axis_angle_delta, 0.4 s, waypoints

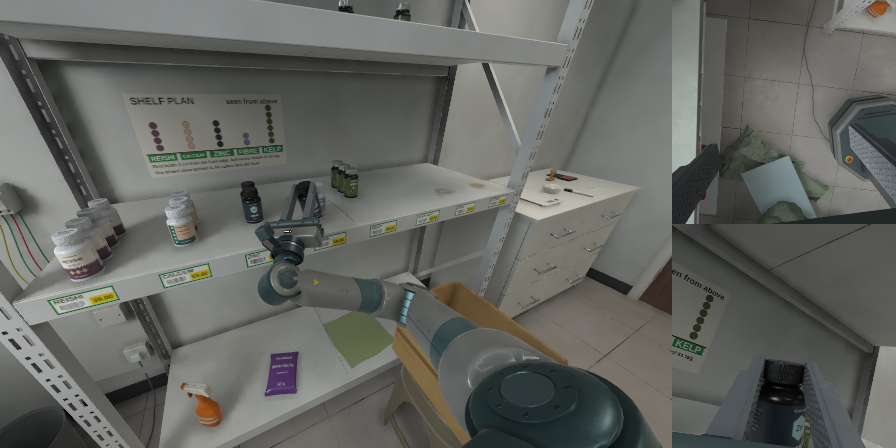R 636 -383 892, 63 -66 42, -77 -62 17, 38. L 504 551 1104, 0 0 -100, 0 -100 0, 128. Base. Head -40 28. Camera 124 -58 1107, 68 -57 -46, -64 -77 0

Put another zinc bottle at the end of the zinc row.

right position: 7.2 8.8 -0.2; rotation: 0.96 -0.23 -0.16 10.8; gripper: 0.1
left position: 0.0 0.0 0.0; rotation: -0.49 -0.87 0.04 0.1
base: 0.0 0.1 0.0
